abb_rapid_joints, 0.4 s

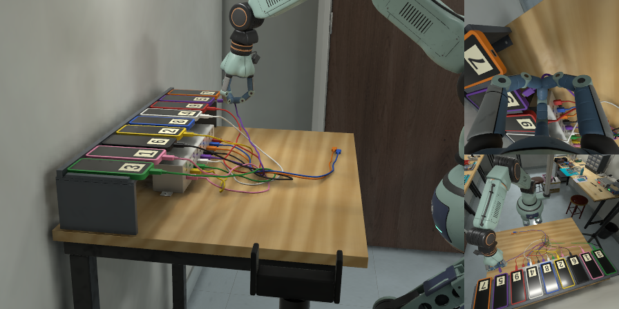R joints 26 37 70 2 51 -152, 574 -293 107, 18 -13 -97, -56 80 -21, 0, tips 0 -7 133, 7 5 133, -6 5 133. Torso joints 198. Base. Camera 321 1302 474, 15 -94 -31, -99 -16 1
MoveAbsJ [25.8,37.0,70.1,2.4,50.8,-151.9], vmax, fine, tool0;
g_MoveTo 0.0;
Set_thumb [0.0,-7.3,132.7];
Set_index [7.0,4.6,132.5];
Set_middle [-6.1,4.8,133.0];
Set_torso [197.7];
Set_base [0.0,0.0,0.0];

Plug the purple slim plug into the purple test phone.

MoveAbsJ [25.5,37.9,68.2,2.1,51.7,-151.2], vmax, fine, tool0;
g_MoveTo 11.3;
Set_thumb [0.0,8.7,118.7];
Set_index [-12.8,-7.8,112.6];
Set_middle [14.8,-9.1,111.1];
